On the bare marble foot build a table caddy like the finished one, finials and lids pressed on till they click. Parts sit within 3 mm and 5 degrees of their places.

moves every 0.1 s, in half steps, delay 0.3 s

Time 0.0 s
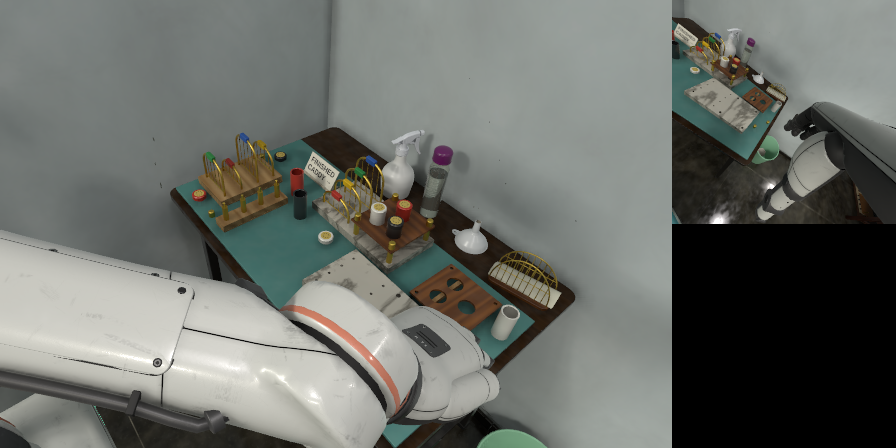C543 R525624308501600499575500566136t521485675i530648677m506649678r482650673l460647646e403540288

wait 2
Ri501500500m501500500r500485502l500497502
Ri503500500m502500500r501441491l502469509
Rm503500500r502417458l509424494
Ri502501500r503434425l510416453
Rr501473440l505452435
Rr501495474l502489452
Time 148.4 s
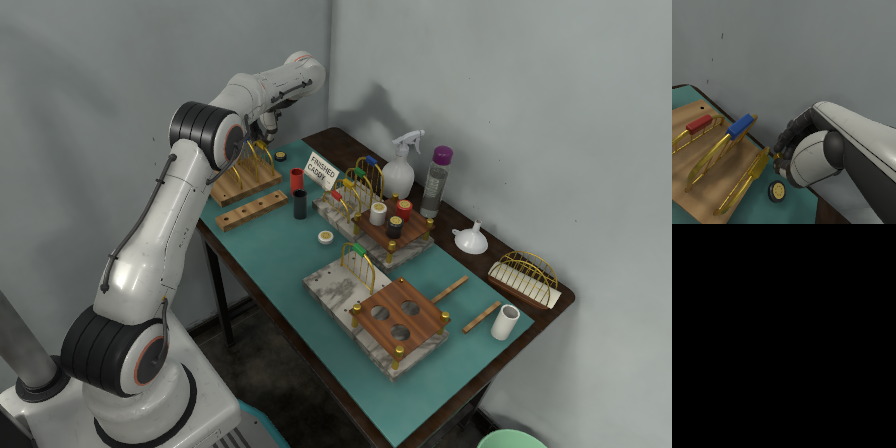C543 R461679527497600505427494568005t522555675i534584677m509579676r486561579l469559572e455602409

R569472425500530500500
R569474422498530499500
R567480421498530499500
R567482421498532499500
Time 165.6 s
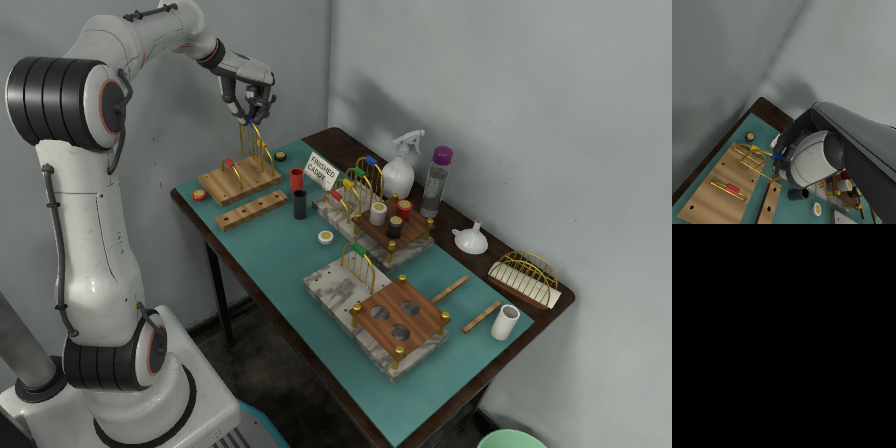C543 R461643493503600502578496562007t521552676i534580677m508580677r486561579l469559572e430567365

R570486420
R570490420
R570492420
R570494420
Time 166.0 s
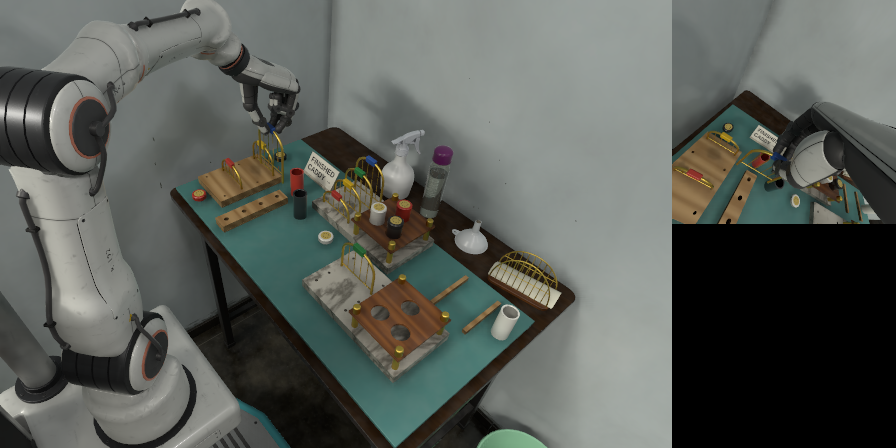C543 R476639476503600502578496562007t521552676i534580677m508580677r486561579l469559572e430565350

R570496420
R570500420
R570502420
R570504420
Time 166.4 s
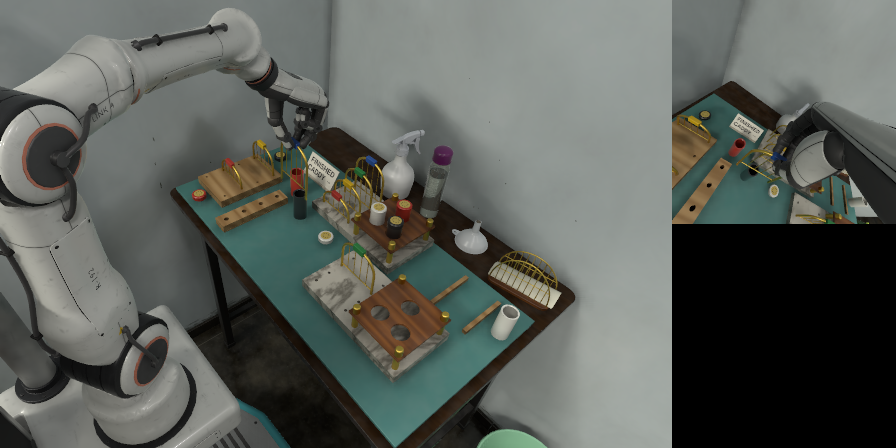C543 R491639459503600502578497563007t521552676i534580677m508580677r486561579l469559572e428564339

R570506420
R570508420
R569510422
R570516420
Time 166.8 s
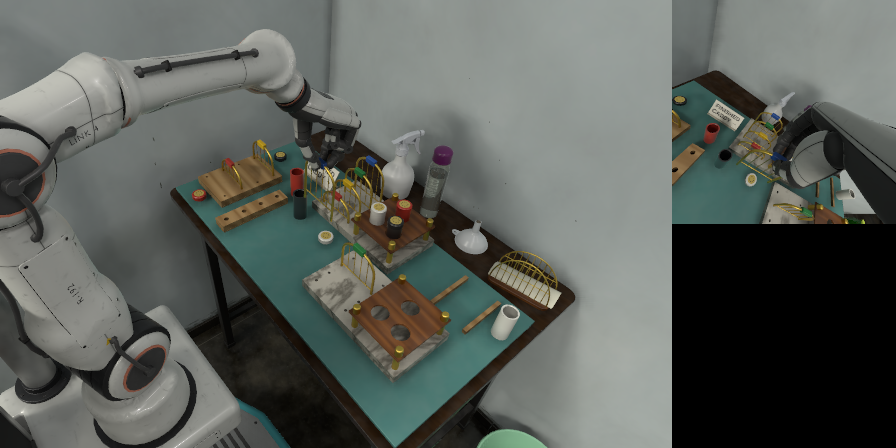C543 R507640442503600502578497563007t521552676i534580677m508580677r486561579l469559572e423565333

R568522423
R564528428
R555534436
R539540454
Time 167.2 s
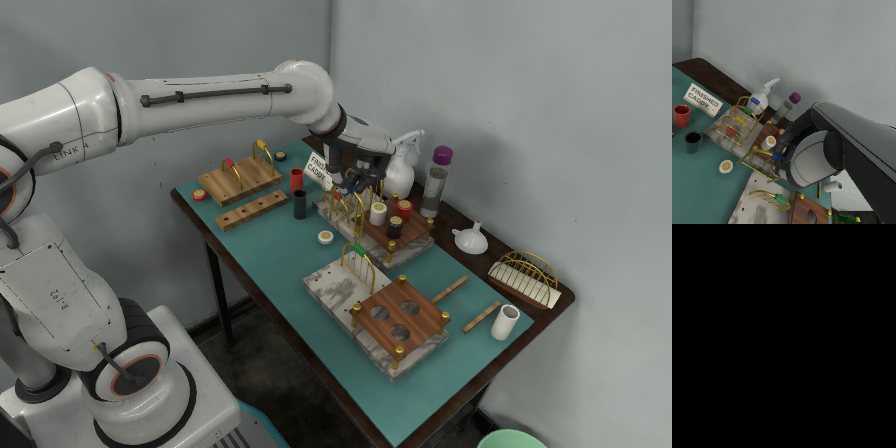C543 R521643426503600502578497563007t521552676i534580677m508580677r486561579l469559572e420565333

R522544472
R510536487
R504526495
R500510500
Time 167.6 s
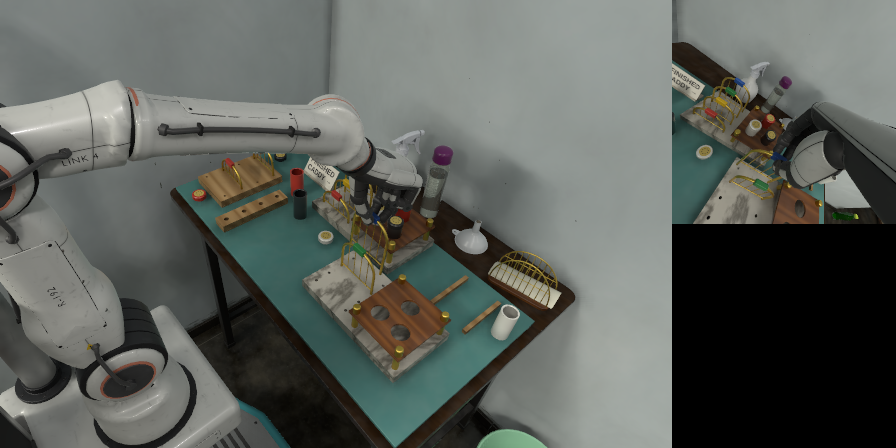C543 R530652416503600502578497562007t521552676i534580677m508580678r486561579l469559572e421565336

R498502499
hold
hold
hold
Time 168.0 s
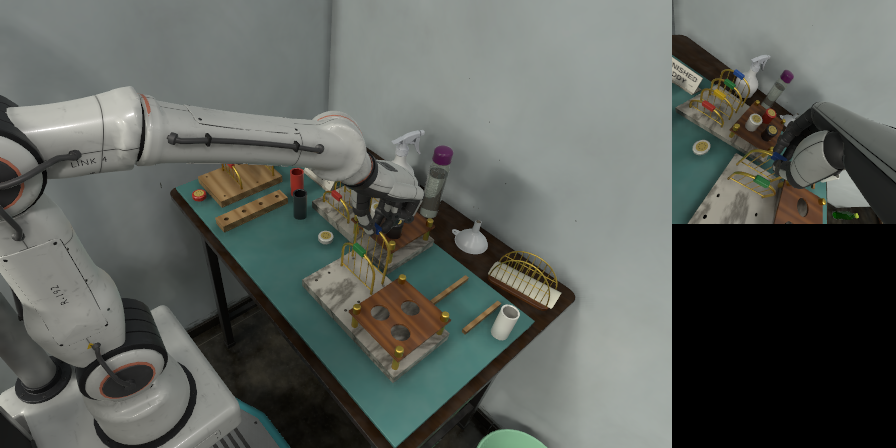C543 R531656415503600501578497562007t521552676i534580677m508580677r486561579l469559572e422564337

hold
R499498502
Rm500492496
hold
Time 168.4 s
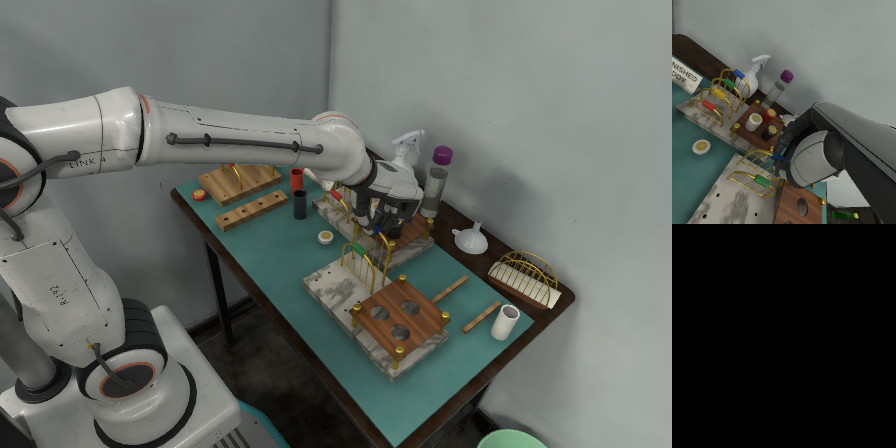C543 R531656415503600501578497562007t521552676i534580677m508580677r486561579l469559572e422564337

hold
hold
hold
hold
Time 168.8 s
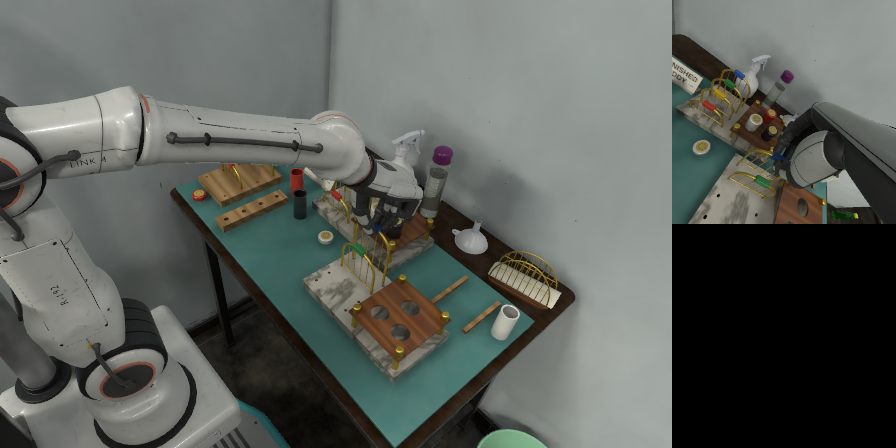C543 R531656415503600501578497562007t521552676i534580677m509580677r486561579l469559572e422564337

R498504499501500498500
R500506497501500496500
R500506497
R500504500
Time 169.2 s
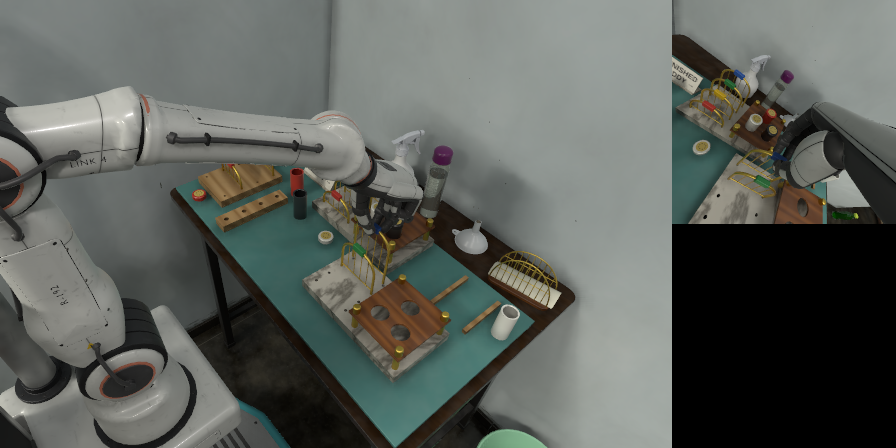C543 R531656415504600501578496562007t521552676i534580677m509580677r486561579l469559572e422564337

R500506500
R498508499
hold
hold
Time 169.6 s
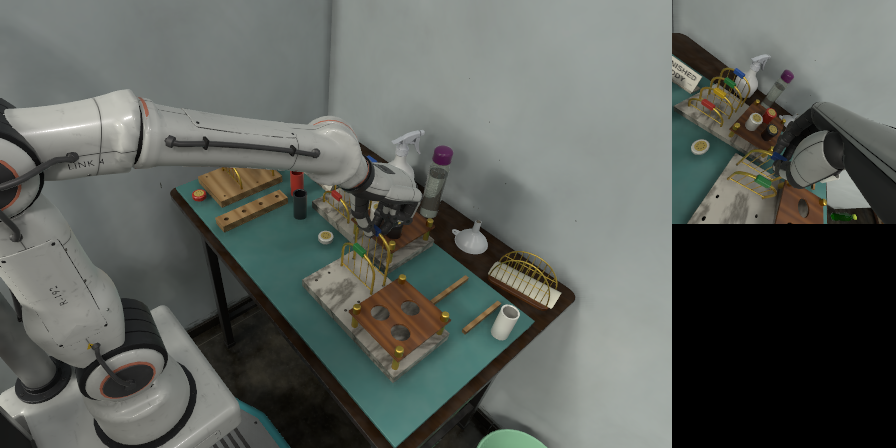C543 R531657415505600502578495562007t521552676i534580677m509580677r486561579l469559572e422564337

hold
R501498498
R501488498
R501486498
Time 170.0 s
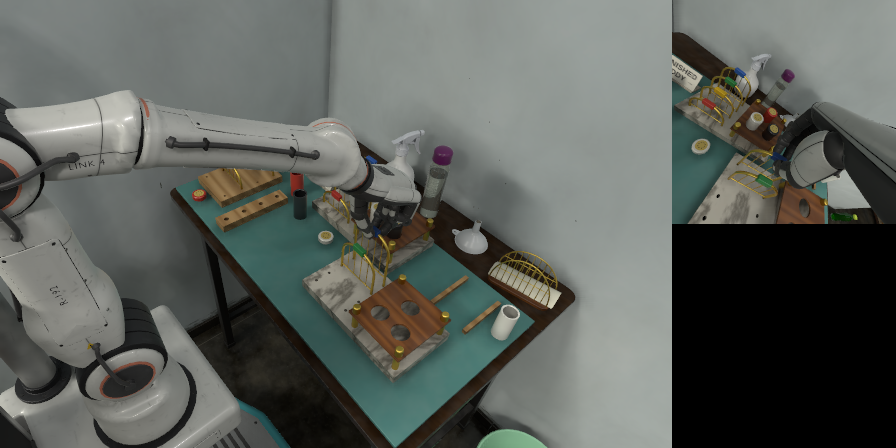C543 R531658415505600501578495562007t521552676i534580677m509580677r486561579l469559572e422564337

R498488499
hold
hold
hold
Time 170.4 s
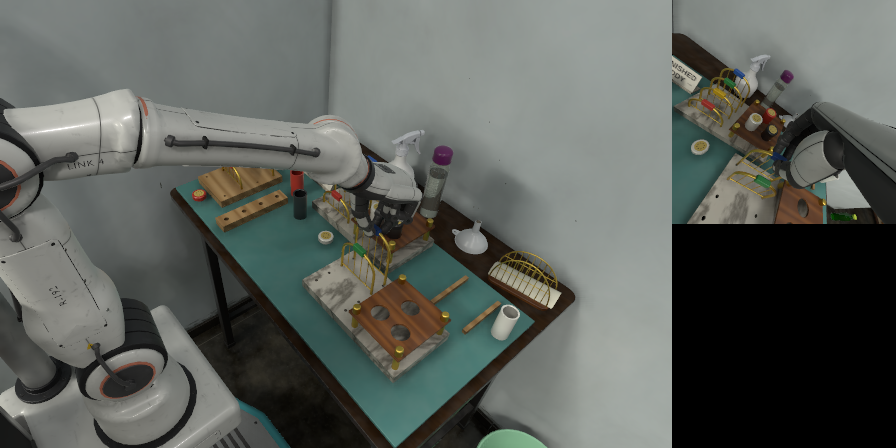C543 R531656415505600501578495562007t521552676i534580677m509580677r486561579l469559572e422565336

hold
hold
hold
R501500498500502503500
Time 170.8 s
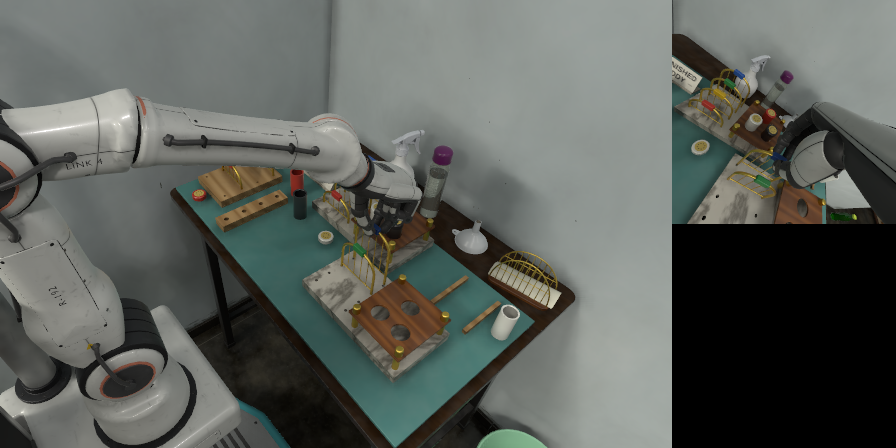C543 R531656415505600501578495562007t521552676i534580677m509580677r486561579l469559572e422565336

R503504500
R503504500
R500504500
R498504499
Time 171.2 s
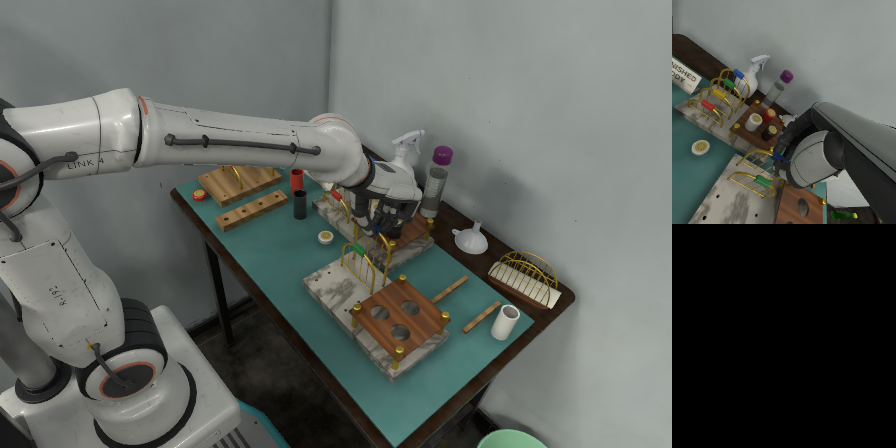C543 R531656415504600502579496562007t521552676i534580677m509580677r486561579l469559572e422564337

R498508499
hold
Rt502515495
hold
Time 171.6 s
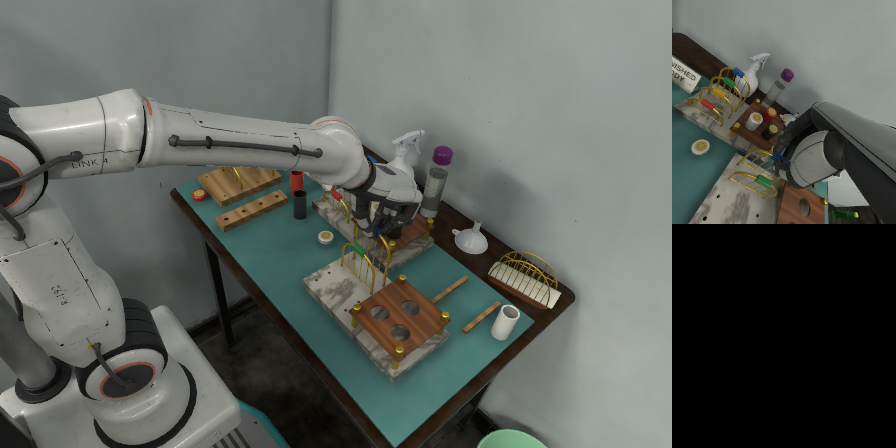C543 R531658415504600502579496562007t521552676i534580677m509580677r486561579l469559572e423564337

hold
R500508497t502512497i499494499m500494498
R500516497t502510497i499495498m500496498
R498518499t501508498i499496499
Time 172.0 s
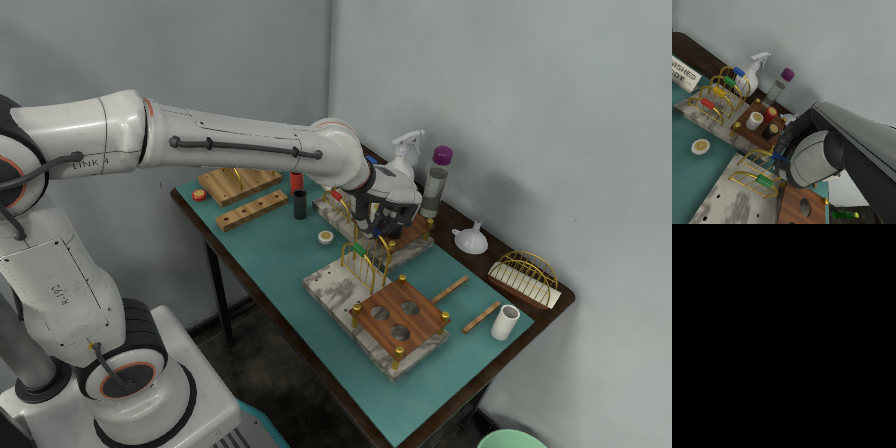C543 R531658415504600502579496562007t522552676i534580677m509580677r486561579l469559572e423564337

R500514500t501507498m499497498
Rt501506499i499497499m499497499
Rt501505499
Rm500497499r499500501l501500501
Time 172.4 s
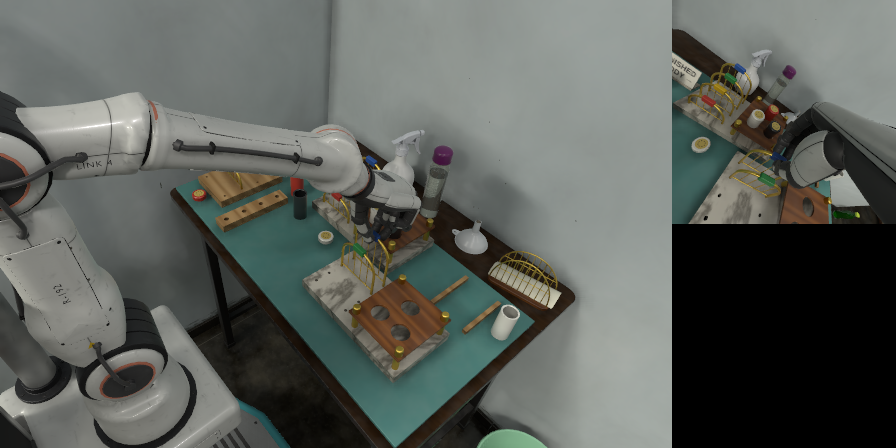C543 R531662415504600501579496562008t522551676i534580678m509580677r486561579l469559572e424564338

hold
Rt501504499i500498499m500498499
Rt500501500i500499500m500499500r500500499l500500499
Rt500499500i500501500m500501500r501500499
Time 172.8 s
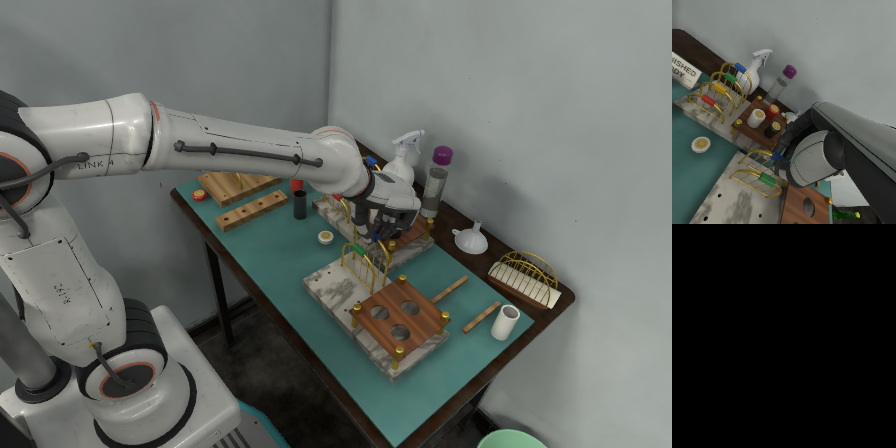C543 R531662415504600502579496562008t522551677i533580678m509580677r485561580l469559573e424564338

R500498500t500499500i500501500
R502498501t500498500i500502500m500502500
Rt500498500i500503500m500503500
Rt500497500i500503500m500504500
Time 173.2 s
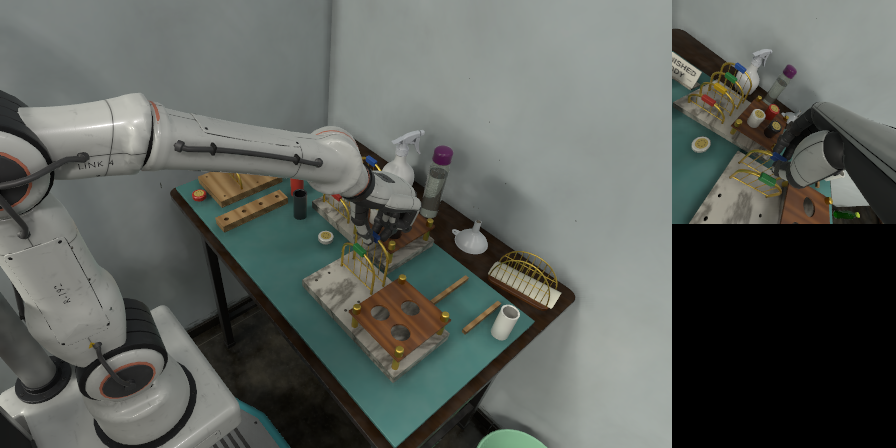C543 R531662415504600502579496562011t521549677i533581678m509581678r486561580l469559572e424564338

Rt500498500i500504500r499499502l501497503
Rm500502500r500497509l501497508
R498496499r500498506l501498505
R497486500r500499503l500501506
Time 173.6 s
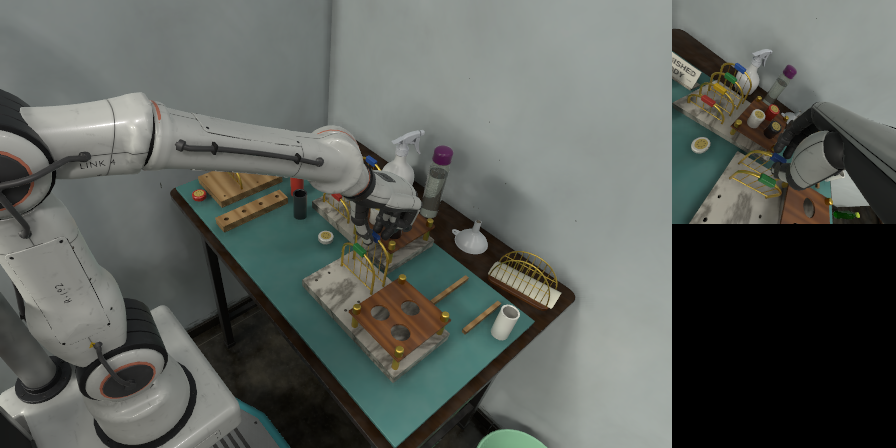C543 R531662415504600502579496562018t521546677i534585678m509585678r486560580l469558573e424564338

R493474505t500498500i500502500m500503500r499500503l501500505
R477472520t500495500i500505500m500506500l501499505
R458476538m500505500r500500503l501499503
R440482554r500500503
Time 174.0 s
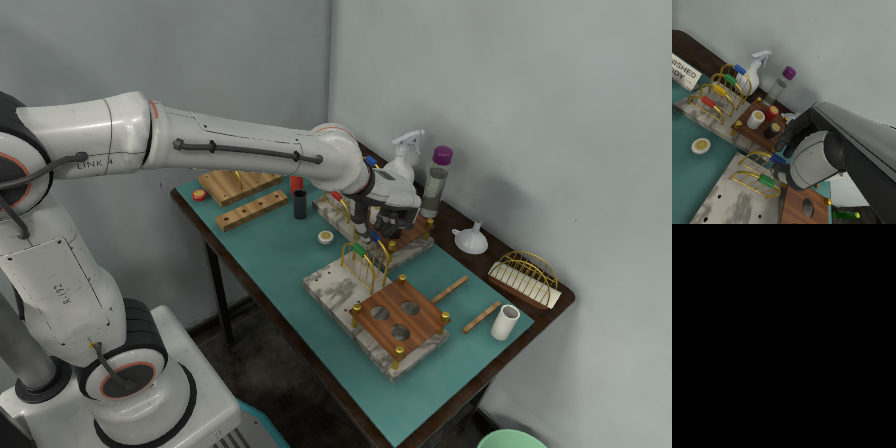C543 R531659416504600502579496562020t521546677i534587678m509587678r486558588l469556581e423564337

R429486561r500500503
R425490566
R424494568r500499502
R423498569
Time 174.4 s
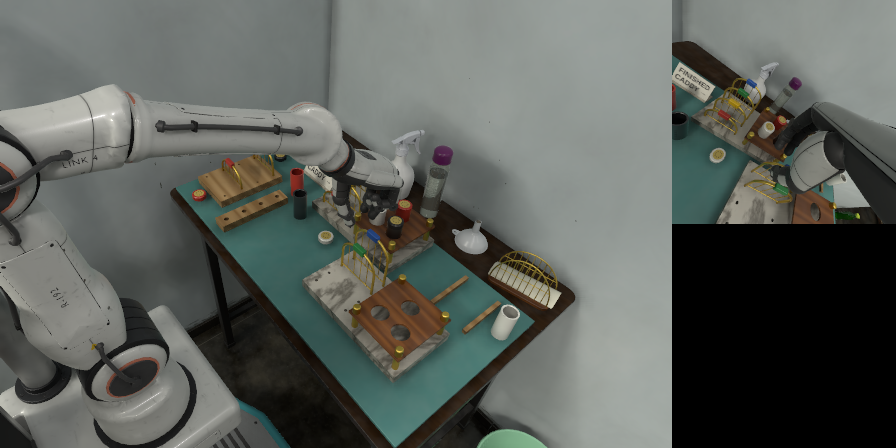C543 R519655426505600501579496561029t521541677i534591678m509592678r486558592l470555584e421565334

R424500568500498503500
R421500568
R423502566
R425504566
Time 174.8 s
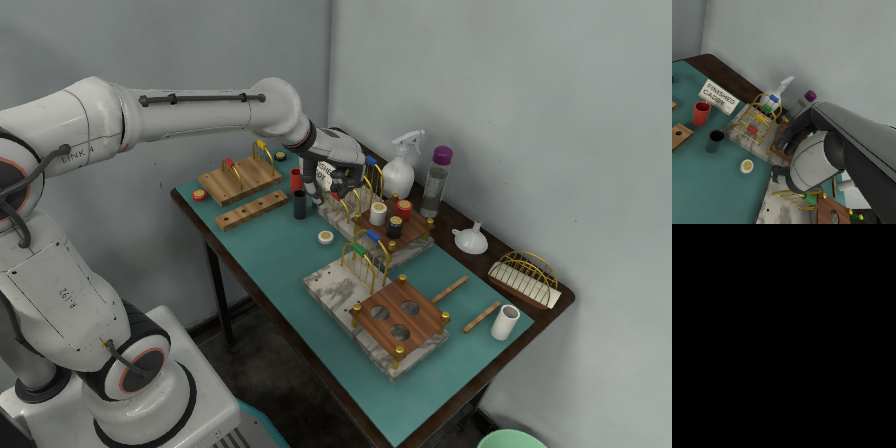C543 R503654441505600501579496562029t521541677i534591678m509592678r486557594l470555584e423565333

R425506566
R427506564
R424506568
R425508566
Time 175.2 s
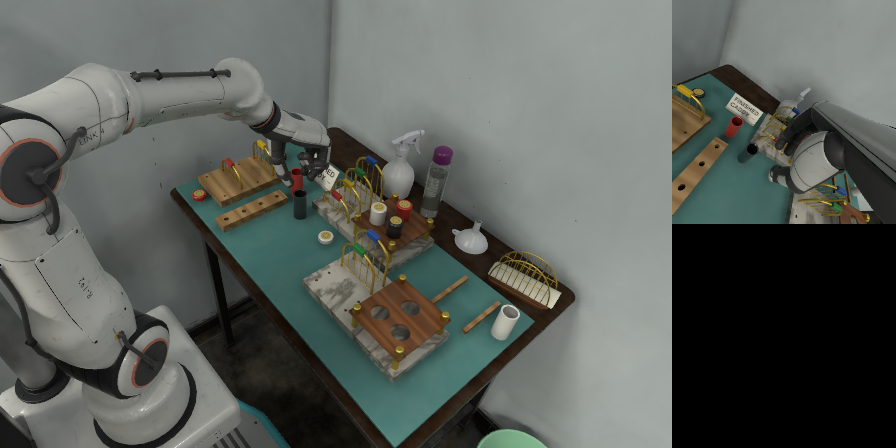C543 R486655456505600501579496562029t521541677i534591678m509592678r486557594l470555584e427564338

R427510564
R425512566
R427512564
R427516564
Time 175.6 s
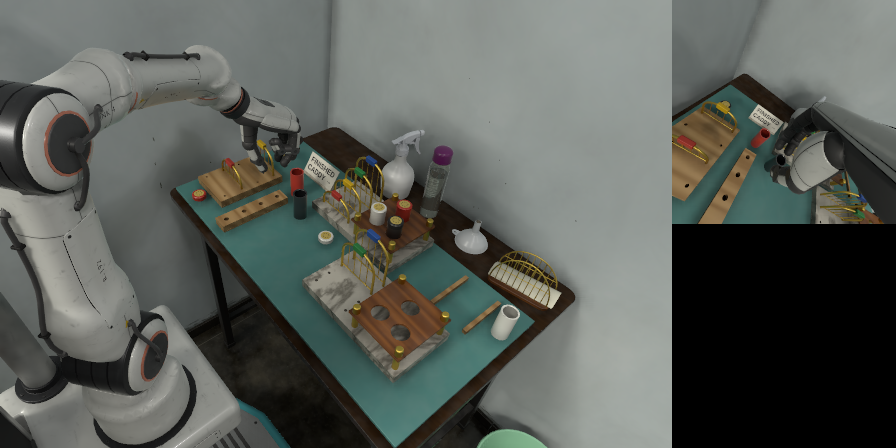C543 R470657471504600501578496562029t521541677i534591678m509592678r486557594l470555584e430564348

R429518561
R433522557
R438526553
R456532539
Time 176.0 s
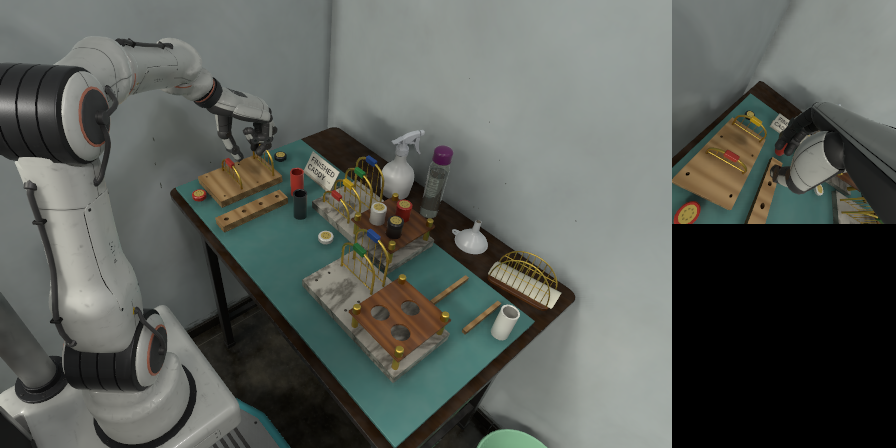C543 R454660486504600501579496562029t521541677i534591678m509592678r486557594l470555584e428567362

R474534523
R488530509
R497522500
R500512497
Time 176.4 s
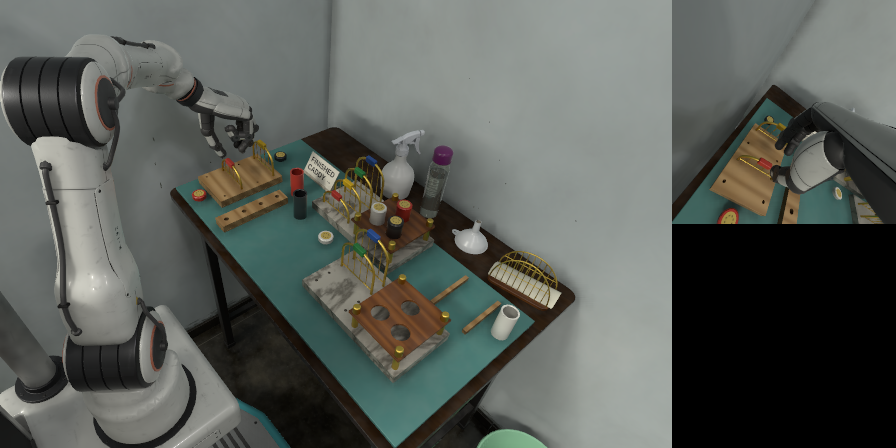C543 R443667495504600501578496562029t521541677i534591678m509592678r486557594l470555584e426570373

hold
hold
hold
hold
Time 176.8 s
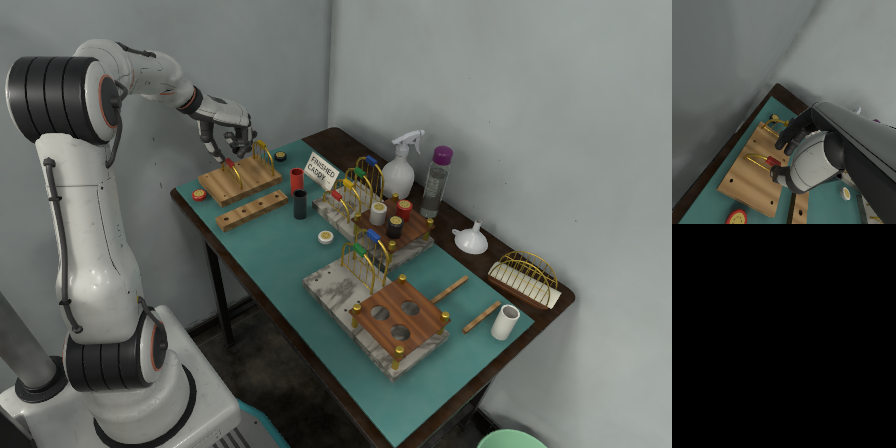C543 R443671495503600502578496562029t521541677i534591678m509592678r486557594l470555584e426571374

hold
R502498497
hold
hold
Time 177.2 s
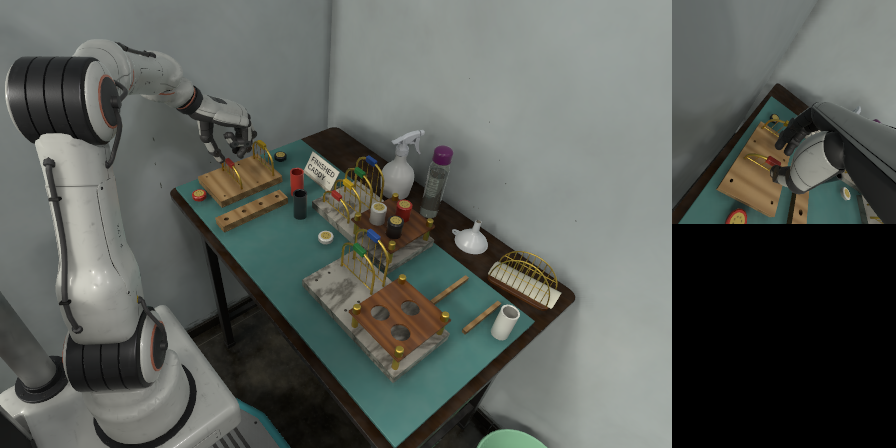C543 R443671495503600502578496562029t521541677i534591678m509592678r486557594l470555584e426570374

hold
hold
hold
hold
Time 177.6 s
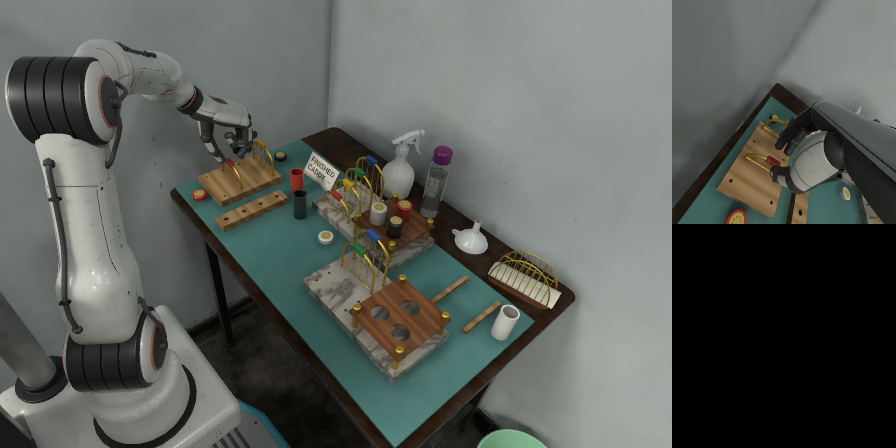C543 R443670495503600502578496562029t521541677i534591678m509592678r486557594l470555584e426570373

R500504497
R498514496
R498524496
R500526497
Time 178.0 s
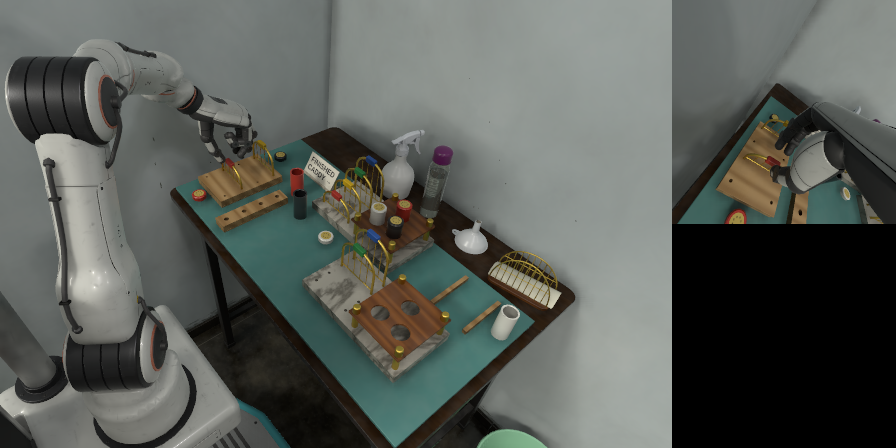C543 R443671495503600502578496562029t521541677i534591678m509592678r486557594l470555584e426570374

R500516497501500498500
hold
hold
R501498498t500503500i500498500m500498500
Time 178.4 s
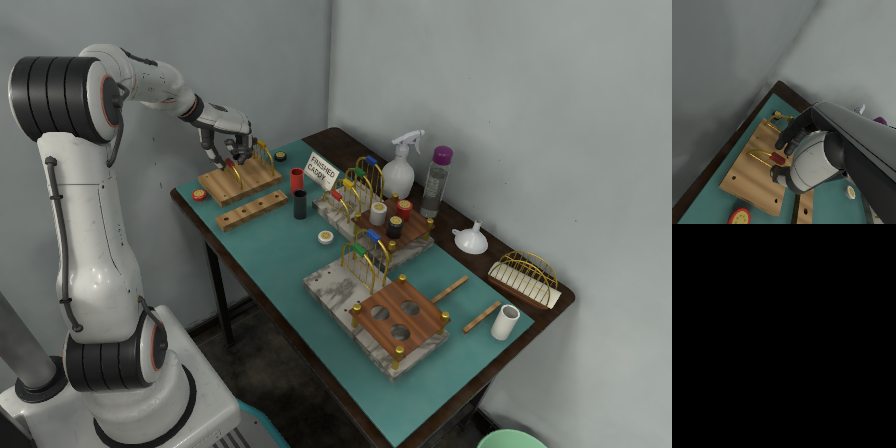C543 R443676495504600502578496562029t521541677i534591678m509592678r486557594l470555584e425571375

Rt500506500i500496500m500496500
Ri500495500m500496500
Rt500505500i500495500m500496500
Rt500505500i500495500m500496500
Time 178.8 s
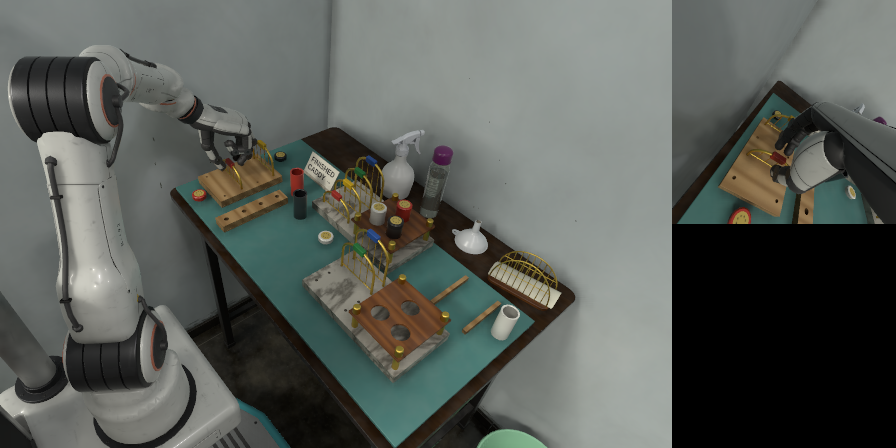C543 R443676495504600502578496562024t521544677i534589678m509590678r486557594l470555584e425571375

Rt500505500i500495500m500496500
Rt500505500i500495500m500495500
Rt500505500i500495500m500495500
Rt500500499i500500499m500495500
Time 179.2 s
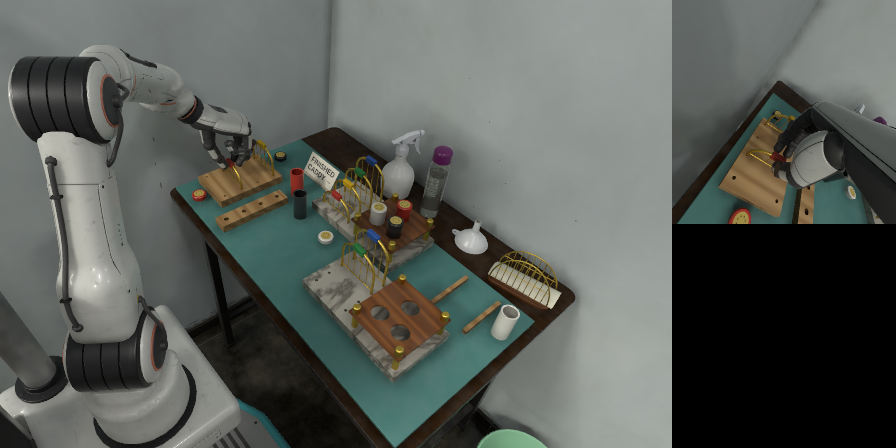C543 R443676495504600502578496562012t521551677i534583678m509585678r486557594l470555584e425571375

Rt500506498i499498499m500499499r500500499
Rt501513496i499495498m500497498r500501497l500501497
Rt502519494i499491498m499495497r500500496l501500496
Rt502518494i498491497m499493496r500500496l501501496
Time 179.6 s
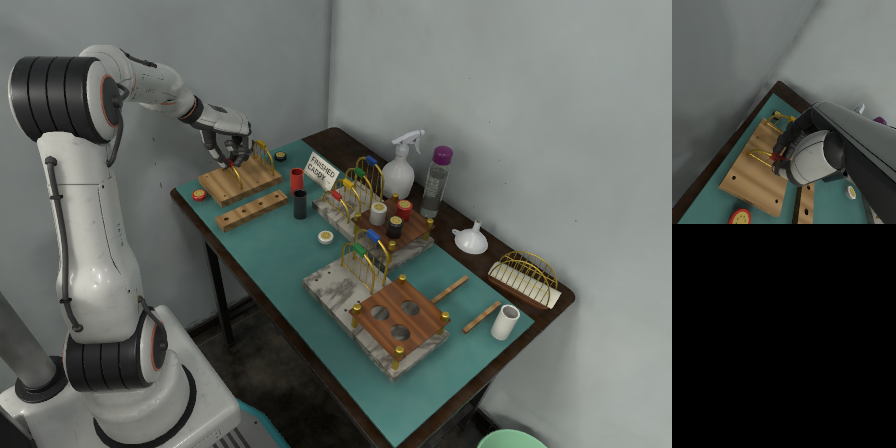C543 R443676495504600502578496562009t521551677i534581678m509581678r486557594l470555584e425571375

Ri498490497m499492496r500500496l501501496
Rr500500496
Rr500501496l500501497
Rr500501496l500501497
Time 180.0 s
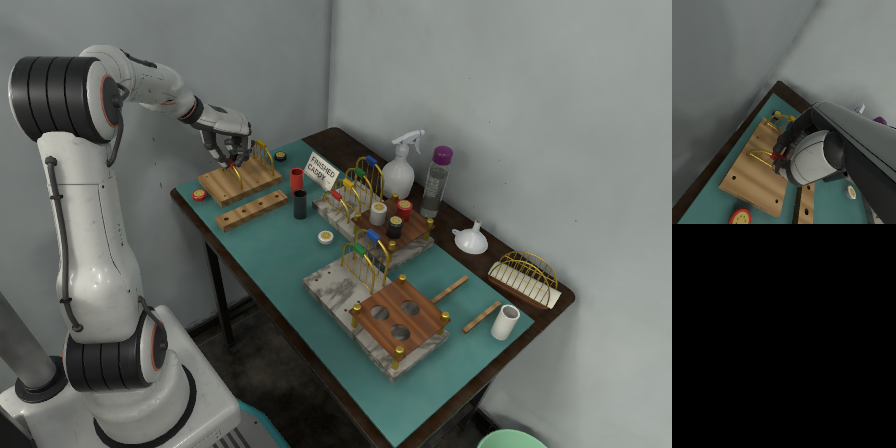C543 R443676495504600502578496562007t521553677i534581678m508582677r486557588l470557579e425571375

hold
Rr500501496l500501497
hold
hold
